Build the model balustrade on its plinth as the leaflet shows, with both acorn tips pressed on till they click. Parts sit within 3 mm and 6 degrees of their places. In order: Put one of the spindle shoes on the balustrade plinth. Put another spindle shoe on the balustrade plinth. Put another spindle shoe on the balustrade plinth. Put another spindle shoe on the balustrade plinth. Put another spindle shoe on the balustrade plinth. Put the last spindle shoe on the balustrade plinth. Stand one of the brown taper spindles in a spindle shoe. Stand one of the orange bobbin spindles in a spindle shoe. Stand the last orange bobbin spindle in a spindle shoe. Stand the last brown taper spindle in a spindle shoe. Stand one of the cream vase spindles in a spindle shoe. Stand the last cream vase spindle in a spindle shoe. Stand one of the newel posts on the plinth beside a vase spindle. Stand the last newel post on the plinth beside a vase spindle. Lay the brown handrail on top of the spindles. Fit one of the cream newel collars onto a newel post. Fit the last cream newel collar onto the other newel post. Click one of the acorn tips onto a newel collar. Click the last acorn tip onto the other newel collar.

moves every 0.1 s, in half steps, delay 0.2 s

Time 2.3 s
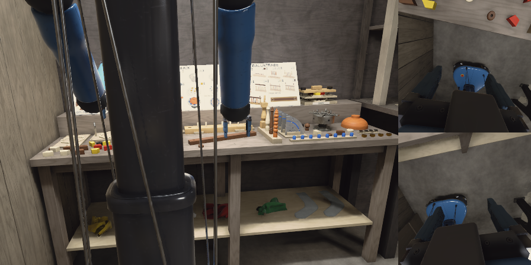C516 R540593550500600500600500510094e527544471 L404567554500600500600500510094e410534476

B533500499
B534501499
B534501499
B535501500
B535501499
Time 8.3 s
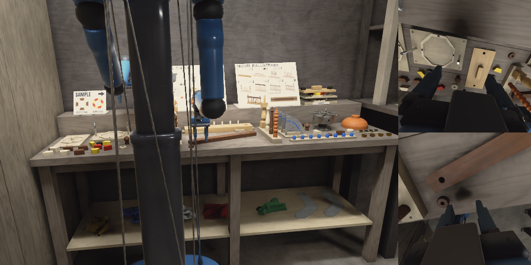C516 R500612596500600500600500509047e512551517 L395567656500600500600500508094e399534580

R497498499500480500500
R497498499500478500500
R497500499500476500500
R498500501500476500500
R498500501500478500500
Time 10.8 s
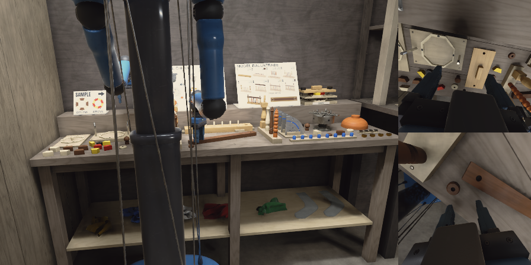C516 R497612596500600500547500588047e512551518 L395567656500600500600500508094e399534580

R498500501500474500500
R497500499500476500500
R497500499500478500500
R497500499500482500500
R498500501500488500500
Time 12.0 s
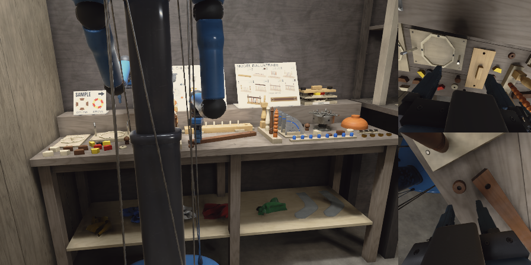C516 R496612596500600500517500599047e512551518 L395567656500600500600500508094e399534580

R494498502503520501500
R493498500503524501500
R493498500503528501500
R493496500504530502500
R494496502506528501500
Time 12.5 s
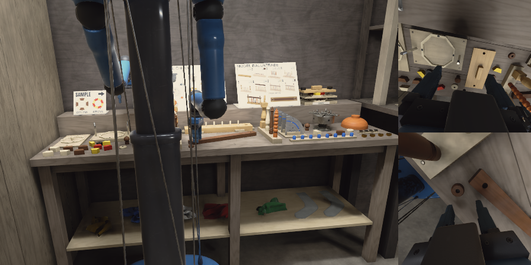C516 R495612596500600502533498594047e513551518 L395567656500600500600500508094e399534580

R494498502506528501500
R491498501504530502500
R491498501504530502500
R494498502504528502500
R494498502504528502500
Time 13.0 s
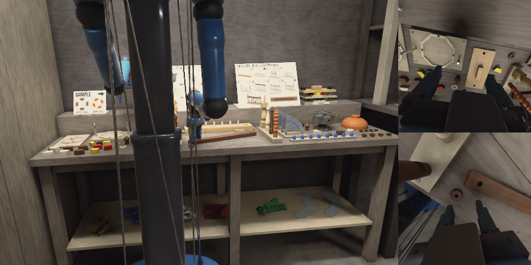C516 R493611597500600506559495581047e514551516 L395567656500600500600500508094e399534580

R493498500504528502500
R493498500502526503500
R494500502502524503500
R494500502504526502500
R493500500504526502500
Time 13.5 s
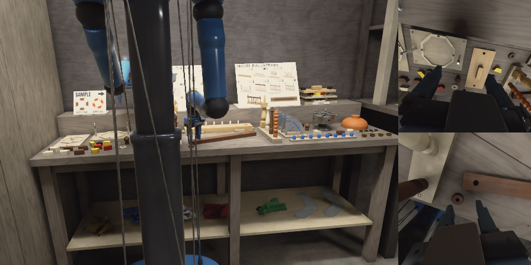C516 R491611597499600509578495563047e515551515 L395567656500600500600500508094e399534580

R493500500503526505500
R493500500503528505500
R491500501503530505500
R492500503505530504500
R494502502505530504500
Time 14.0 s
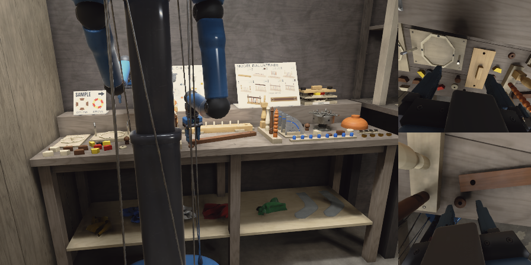C516 R489611597499599513592496540047e516551514 L395567656500600500600500508094e399534580

R493502500503528505500
R493500500503526505500
R493500500502522503500
R496502500502516503500
R498500501501508502500
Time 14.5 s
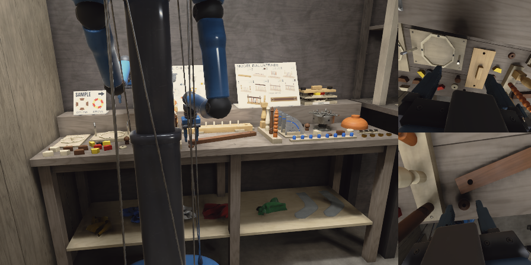C516 R487611598499599517599499514047e517550514 L395567656500600500600500508094e399534580

hold
hold
R497500499
hold
R500502500
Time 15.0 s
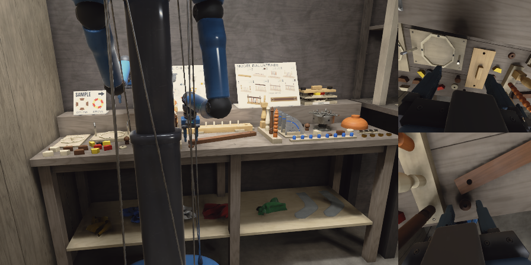C516 R486611598499598517600499509047e517550514 L395567656500600500600500508094e399534580

R501510502
R501520502
R500524500
R500524500
R500524500
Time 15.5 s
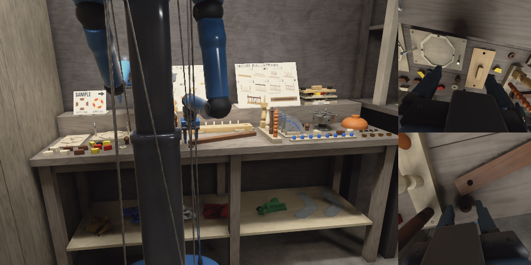C516 R486615598499599517600499509047e517550514 L395567656500600500600500508094e399534580

R500520500501500502460
R499512498501500502460
R500506500500500500460
hold
R500502500500500500468
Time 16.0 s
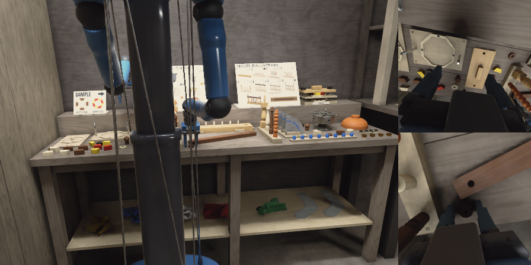C516 R486620598499598518600500509040e517550514 L395567656500600500600500508094e399534580

hold
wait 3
R500486500
R502466499
R505454504
R511450514
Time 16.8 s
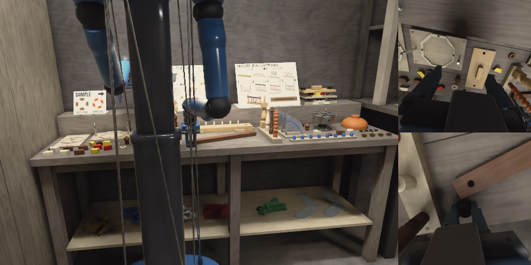C516 R486619598498598517600500509029e517550514 L395567656500600500600500508094e399534580

R529452538
R549456561
R560464575
R565470582
R567476583
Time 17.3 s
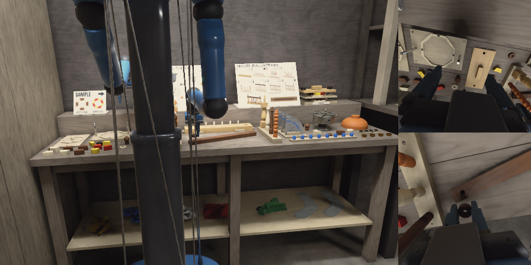C516 R492606606498598517600501509029e513551518 L395567656500600500600500508094e399534580

R567480583
R567482583
R568484584
R567486585
R567486585
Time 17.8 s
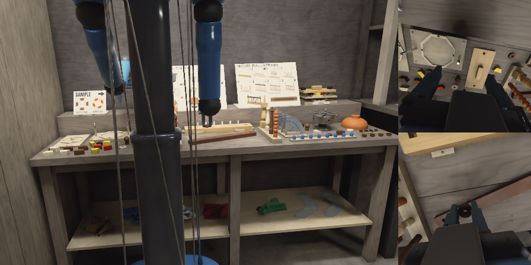C516 R511599629498598517600501509029e509553539 L395567656500600500600500508094e399534580

R567486583
R567486583
R567488583
R566488584
R564488580
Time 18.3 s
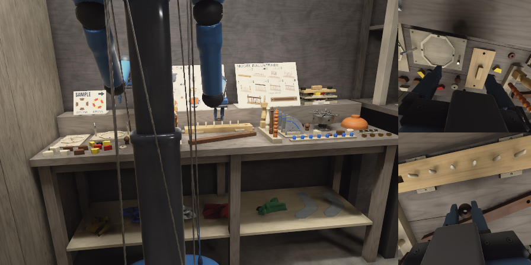C516 R529596652498599517600500509029e515547564 L395567656500600500600500508094e399534580

R560488575
R548490560
R530492540
R514494517
R502496503
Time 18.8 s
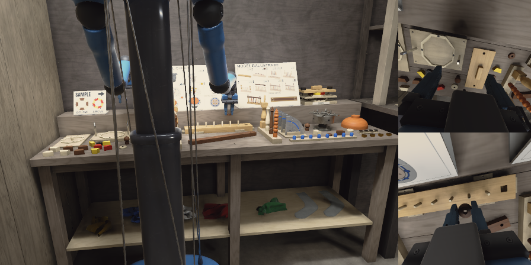C516 R546593673498599517600500509029e525535586 L395567656500600500600500508094e399534580

R499498498500498500500
hold
hold
R498502501
R498512501e500510500 L500510500e500510500
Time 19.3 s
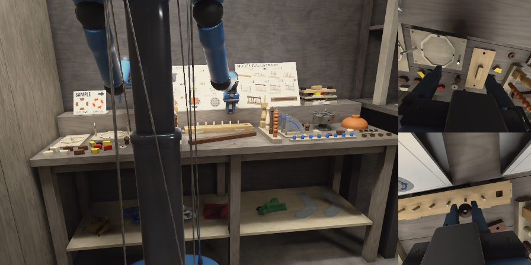C516 R548592675498598517600500510029e526532588 L395567656500600500600500508094e399534580

R500524500e500528500 L500526500e500526500
R499536498e499540498 L499538498e500540500
R500538500e500542500 L500538500e500542500
R500532500e500534500 L500530500e500534500
R500516500e500518500 L500516500e500516500
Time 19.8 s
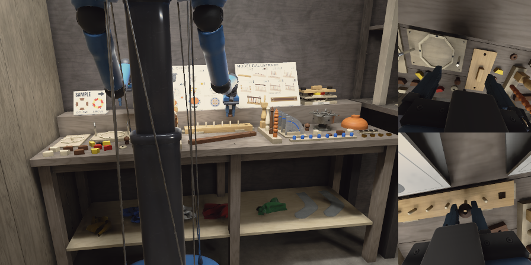C516 R548598675498598517600500510029e526537588 L395573656500600500600500508094e399539580

hold
hold
hold
hold
hold
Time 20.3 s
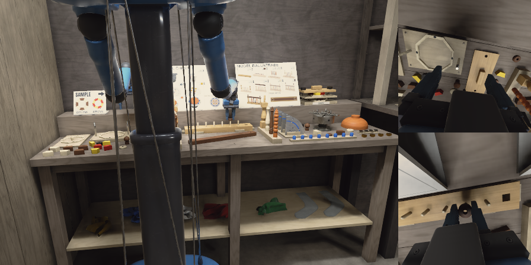C516 R548602675498598517600500510029e526542588 L395577656500600500600500508094e399543580

R502504499500502500500
R502508499
R502508499
R502508499
R500510500
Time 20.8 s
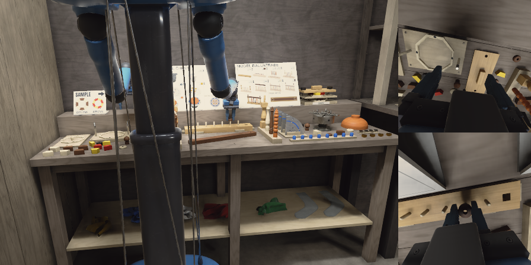C516 R548603675498599517600500509029e526542588 L395577656500600500600500508094e399543580

R500510500
R500512500
R500510500
R500510500
R499510498
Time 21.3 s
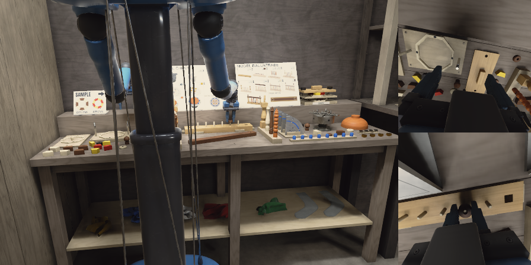C516 R548606675498599517600500509029e526542589 L394577656500600500600500508094e399543580

R499508498
R500510500 L500498500
R502510499
R502510499
R500510500
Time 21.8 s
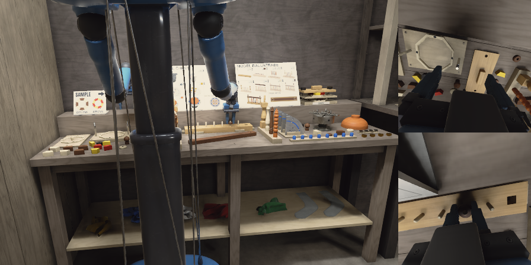C516 R548609675498598517600500509029e526541589 L395577656500600500600500508094e399543580

R500510500
hold
R499502498
hold
hold
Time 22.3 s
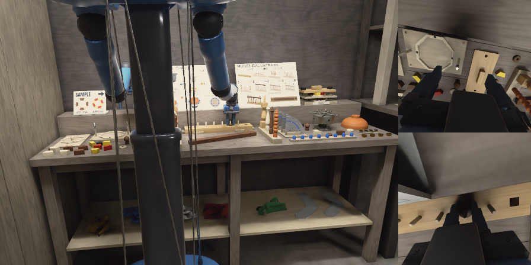C516 R548611675498598517600500509029e526541589 L395577656500600500600500508094e399543580

R499500498500500500512
hold
hold
hold
hold
hold
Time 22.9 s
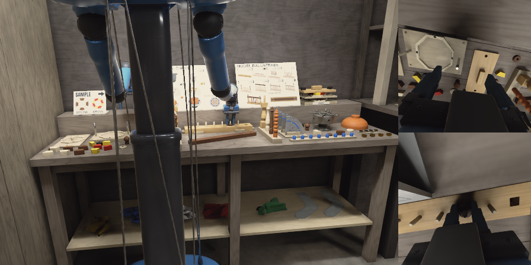C516 R548611675499598517600500509033e526541589 L395577656500600500600500508094e399543580

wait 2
R500482500
R497464499500502500506
R483446499500506500500
R464436499502510499500
R441436497502516499500
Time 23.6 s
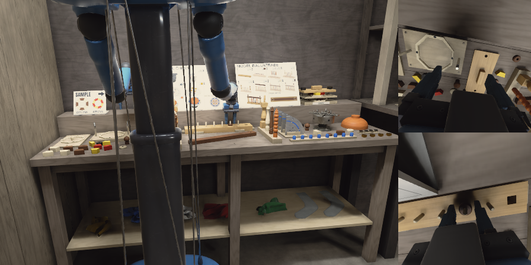C516 R548607675499598517600500508041e526542588 L395577656500600500600500508094e399543580

R421442496501520497500
R410450496501520497500
R404458495502520499500
R402464496502522499500
R401468494502522499500
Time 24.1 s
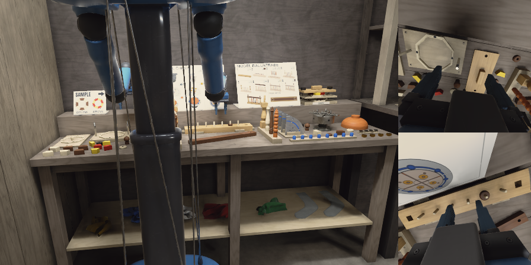C516 R530591674503598519600498493047e517546585 L395577656500600500600500508094e399543580

R401472494502522499500
R399478494502522499500
R399482494502520499500
R399486494502520499500
R397492492503522501500
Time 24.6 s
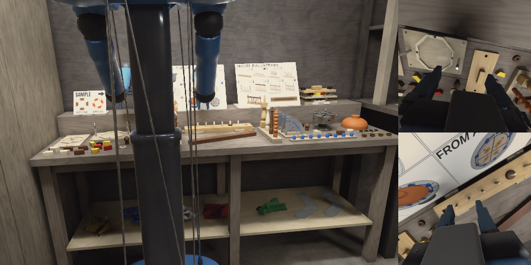C516 R503583673509598520596497472047e505547584 L395577656500600500600500508094e399543580

R397498492504522500500
R397506492504520500500
R399514491504520500500
R403526489504520500500
R407538488504520500500
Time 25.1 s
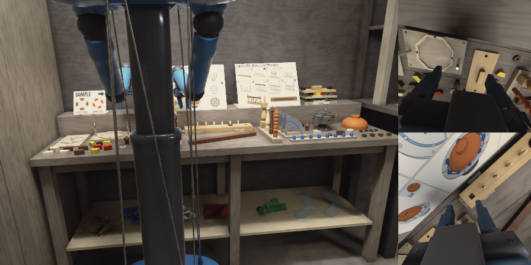C516 R475582671514597520588497453047e491544585 L395577656500600500600500508094e399543580

R423558488504522500500
R439574487506520498500
R463586486506518498500
R481586486506516501500
R494568487504512502500
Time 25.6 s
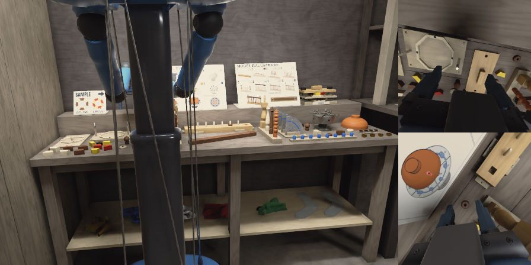C516 R452595668520596521577498436047e479540586 L394577656500600500600500508094e399543580

R499546491
R501524494501502502500
hold
R500500500500500500500
R500498500
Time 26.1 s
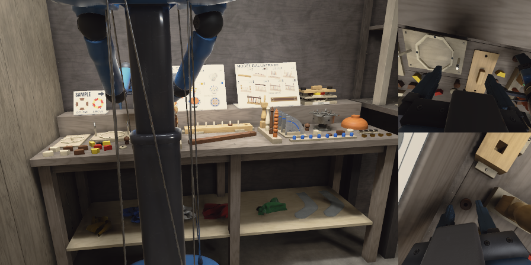C516 R449611665522595522571500429047e477539585 L395577656500600500600500508094e399543580

R500500500
R500510500500502500500
R501518502500506500500
R503522501500508500500
R502522499500508500500
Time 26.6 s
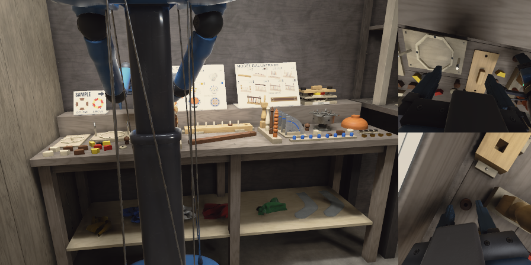C516 R449612665522595522570500429047e477538586 L395577656500600500600500508094e399543580

R499522498500506500500
R500518500500506500460
R502512499500504500460
R500506500500502500460
R500502500500500500460
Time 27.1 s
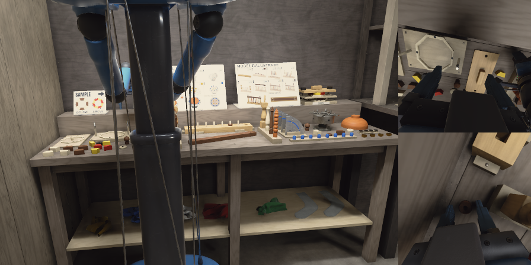C516 R449618665524595520565499424047e475534590 L395577656500600500600500508094e399543580

hold
hold
hold
hold
R501486497
R501468497
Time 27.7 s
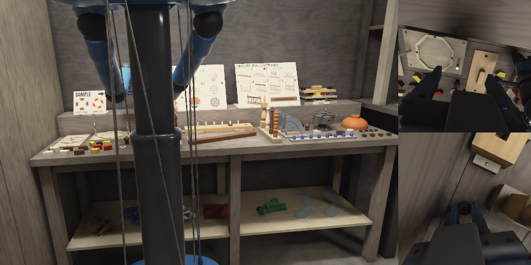C516 R449619665524595520565500424028e474533590 L395577656500600500600500508094e399543580

R500452500500498500500
R499442503500492500500
R502430511498482501500
R508422516497474502500
R519422519497470502500
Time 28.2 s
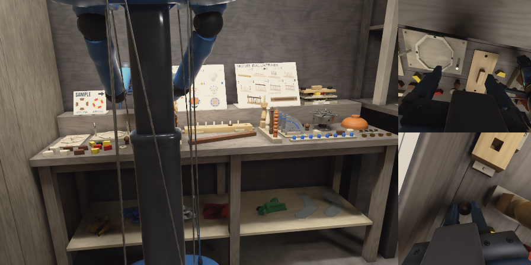C516 R449610665523595521567500426028e477538586 L395577656500600500600500508094e399543580

R531426516498468501500
R548434505498466501500
R564448492497466499500
R575466487500466500500
R581484486500466500500
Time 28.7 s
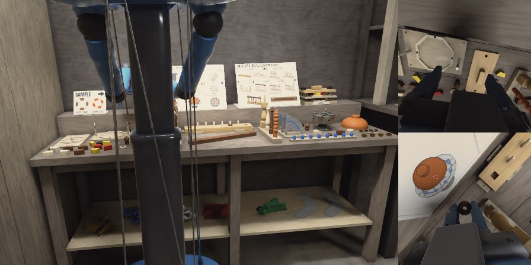C516 R456589669514596524585500448028e484543584 L394577656500600500600500508094e399543580

R583506489500466500500
R581524496502466499500
R578536502502466499500
R573544506502466499500
R565548508503468498500
